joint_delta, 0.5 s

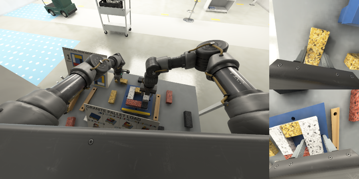R joints 83 10 -111 100 -69 -10 9, 448 -77 111, 0 0 -100, -16 -99 0, 58. L joints 74 -5 -139 28 -49 30 -142, 645 164 20, 0 0 -100, -97 24 0, 45. Torso joints 851. Base. Camera 118 3 732, 52 2 -86, 4 -100 0

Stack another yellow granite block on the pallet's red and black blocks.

R524501498524499515522500 L538533552593475441507490 T498 B500500500
